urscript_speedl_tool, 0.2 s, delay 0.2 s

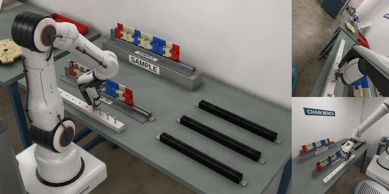R -244 1034 1347, 8 99 6, -68 1 73, 10, tips 22 45 177, 22 89 178, 9 62 105, -14 57 94, -31 56 85. Base. Camera 1097, -1 60 80, 100 2 0

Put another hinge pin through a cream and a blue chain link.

speedl(in_tool([0.000, 0.000, 0.000, 0.00, 0.00, 0.00]), a=5)
rq_move(255)
set_thumb([-0.004, 0.018, 0.000])
set_index([0.001, -0.016, 0.000])
set_middle([0.000, 0.000, 0.000])
set_ring([0.000, 0.000, 0.000])
set_little([0.000, 0.000, 0.000])
set_base([0.000, 0.000, 0.00])
